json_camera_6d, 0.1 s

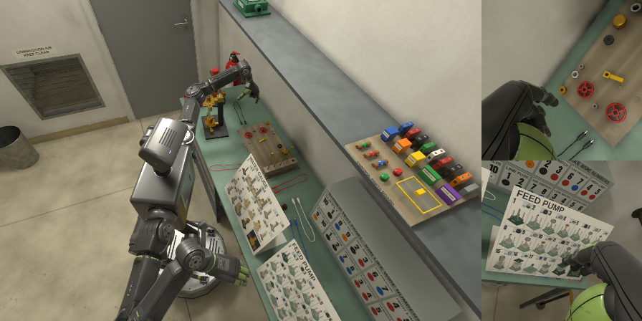R -42 372 855, -5 60 80, 100 8 0, 96, tips 15 -12 123, 21 106 124, 4 106 125, -13 107 122, -28 104 102. L 44 -362 1518, -37 53 77, -92 -10 -37, 71, tips 15 12 123, 16 -105 123, 6 -43 74, -10 -40 66, -21 -39 59. Base. Camera 2114, 4 -60 -80
{"right": {"position": [-0.042, 0.372, 0.855], "rotation": [0.069, -0.792, 0.606, 0.996, 0.084, -0.004], "gripper": 0.096, "thumb": [0.015, -0.012, 0.123], "index": [0.021, 0.106, 0.124], "middle": [0.004, 0.106, 0.125], "ring": [-0.013, 0.107, 0.122], "little": [-0.028, 0.104, 0.102]}, "left": {"position": [0.044, -0.362, 1.518], "rotation": [0.123, 0.842, -0.525, -0.923, -0.097, -0.373], "gripper": 0.071, "thumb": [0.015, 0.012, 0.123], "index": [0.016, -0.105, 0.123], "middle": [0.006, -0.043, 0.074], "ring": [-0.010, -0.040, 0.066], "little": [-0.021, -0.039, 0.059]}, "base": [0.000, 0.000, 0.000]}

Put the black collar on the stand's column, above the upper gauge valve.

{"right": {"position": [-0.042, 0.373, 0.855], "rotation": [0.069, -0.793, 0.606, 0.996, 0.085, -0.003], "gripper": 0.096, "thumb": [0.015, -0.012, 0.123], "index": [0.021, 0.106, 0.124], "middle": [0.004, 0.106, 0.125], "ring": [-0.013, 0.107, 0.122], "little": [-0.028, 0.104, 0.102]}, "left": {"position": [0.048, -0.358, 1.520], "rotation": [0.137, 0.840, -0.525, -0.922, -0.086, -0.377], "gripper": 0.069, "thumb": [0.015, 0.007, 0.124], "index": [0.015, -0.097, 0.123], "middle": [0.006, -0.043, 0.074], "ring": [-0.010, -0.040, 0.065], "little": [-0.021, -0.039, 0.059]}, "base": [0.000, 0.000, -0.001]}
